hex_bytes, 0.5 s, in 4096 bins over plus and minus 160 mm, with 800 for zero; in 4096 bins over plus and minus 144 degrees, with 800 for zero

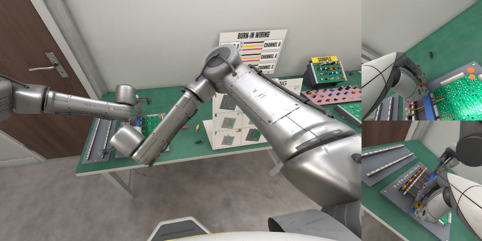R -204 553 331, 0 100 -1, -28 1 96, 15, tips 16 32 134, 27 65 135, 7 62 133, -11 47 60. L -232 553 549, 0 100 0, 27 0 -96, 13, tips 16 -34 134, 24 -58 133, 7 -67 135, -11 -47 60. Base. Camera 597, 0 75 66, 100 0 0

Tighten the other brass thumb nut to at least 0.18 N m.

8007C380280080080AD3A7C15F88F18318DA85B8168AC85180080080080183B80880180180BD957DD9F98E182277383C8126F9879800800800801800801
